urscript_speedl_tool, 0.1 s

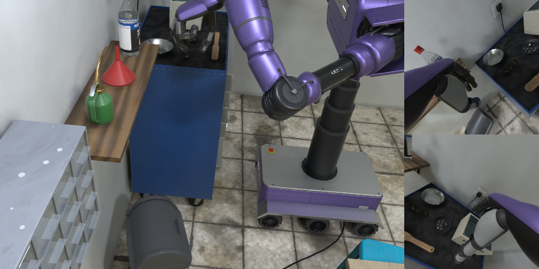R 44 633 1953, 0 100 0, -100 0 8, 168, tips 26 -19 216, 37 182 218, 7 183 219, -22 184 213, -49 181 180. L 14 728 1469, 1 100 -1, 97 -1 -26, 38, tips 27 -47 217, 42 -111 219, 11 -112 219, -17 -70 115, -38 -68 104. Camera 1858, 4 63 78, 100 -6 0

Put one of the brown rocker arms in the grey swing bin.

speedl(in_tool([0.000, 0.000, 0.000, 0.00, 0.00, 0.00]), a=5) # right
rq_move(0) # right
set_thumb([0.000, 0.000, 0.000]) # right
set_index([0.000, 0.000, 0.000]) # right
set_middle([0.000, 0.000, 0.000]) # right
set_ring([0.000, 0.000, 0.000]) # right
set_little([0.000, 0.000, 0.000]) # right
speedl(in_tool([0.150, -0.066, 0.039, 0.00, 0.00, 0.05]), a=5) # left
rq_move(205) # left
set_thumb([0.001, -0.013, 0.004]) # left
set_index([0.000, 0.000, 0.000]) # left
set_middle([0.000, 0.000, 0.000]) # left
set_ring([0.001, 0.005, 0.009]) # left
set_little([0.000, 0.000, 0.000]) # left
